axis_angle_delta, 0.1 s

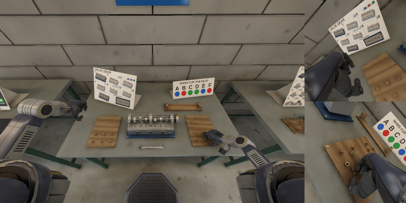R 379 -400 6, 0 0 -100, 88 48 0, 11, tips 17 29 106, 18 65 108, 6 43 74, -10 40 66, -21 39 60. L 447 402 243, 0 0 -100, -100 -1 0, 20, tips 17 -22 106, 17 -72 108, 6 -43 74, -10 -40 66, -22 -39 60. Base. Head 0 49. Camera 110 0 743, 66 0 -75, 0 -100 0

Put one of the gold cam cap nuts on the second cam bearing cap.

right position: 0.0 -0.1 -0.1; rotation: -0.87 0.48 0.16 0.1; gripper: 0.6; thumb: 0.0 0.5 0.0; index: 0.0 -0.5 0.0; middle: 0.0 0.0 0.0; ring: 0.0 0.0 0.0; little: 0.0 0.1 0.0
left position: 0.0 0.0 0.0; gripper: 2.1; thumb: 0.0 0.0 0.0; index: 0.0 -0.1 0.0; middle: 0.0 0.0 0.0; ring: 0.0 0.0 0.0; little: 0.0 0.0 0.0
base: 0.0 0.0 0.0
